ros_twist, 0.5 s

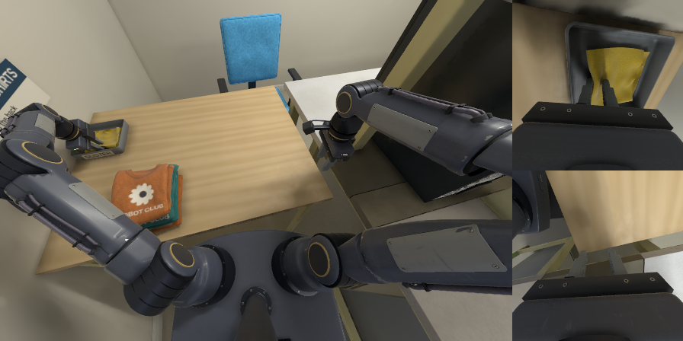R 336 -246 138, 0 0 -100, 100 1 0, 40. L 569 616 27, 34 6 -94, 93 16 34, 18. Base. Head -5 58. Camera 41 -5 586, 53 -5 -85, -9 -100 0

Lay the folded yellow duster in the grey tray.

right_twist: {linear: {x: 0.000, y: 0.000, z: 0.000}, angular: {x: 0.00, y: 0.00, z: 0.00}}
right_gripper: {position: 0.040}
left_twist: {linear: {x: -0.018, y: -0.003, z: 0.014}, angular: {x: -0.01, y: 0.07, z: 0.00}}
left_gripper: {position: 0.018}
cmd_vel: {linear: {x: 0.000, y: 0.000}, angular: {z: 0.000}}
head: {pan: 0.00, tilt: 0.00}
